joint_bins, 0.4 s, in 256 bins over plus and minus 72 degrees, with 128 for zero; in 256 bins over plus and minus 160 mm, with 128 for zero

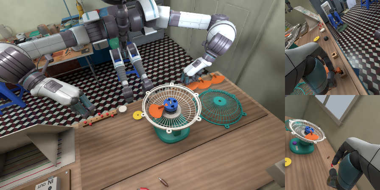R joints 146 68 -93 99 110 -58 -14, 776 -321 1061, 12 12 -98, 70 69 17, 4, tips 25 41 133, 27 76 135, 9 54 93. L joints 102 63 -60 112 109 -75 -45, 639 222 852, 0 0 -100, 0 100 0, 0, tips 24 -48 132, 29 -67 135, 9 -54 82. Torso joints 271. Base. Camera 1143 -180 1454, -67 14 -73, 35 93 -13

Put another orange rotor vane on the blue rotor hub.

128 128 128 128 128 128 128 8 128 128 128 128 128 128 128 128 128 128 128 128 128 128 128 128 1 128 128 128 128 129 128 128 127 126 128 128 128 128
